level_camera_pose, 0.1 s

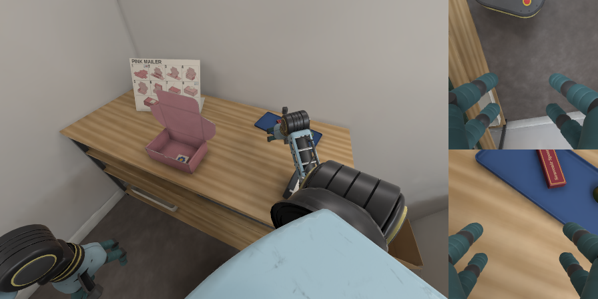R 255 490 526, 14 80 58, 99 -13 -5, 81, tips 19 -49 131, 19 48 131, -19 49 131, -19 -49 131. L -305 512 40, 1 100 -1, -58 0 -82, 51, tips 19 34 131, 19 -33 131, -19 -34 131, -19 34 131. Base. Head -41 48. Camera 1395, 0 74 67, 100 0 0
R564623381514580558599487495081t500500500i500500500m500500500r500500500 L424628260501600499442500418051t500500500i500500500m500500500r500500500 B500500500 E500500

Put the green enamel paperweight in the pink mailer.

R583623387512580559599490494081i500501500r500499500 E501500
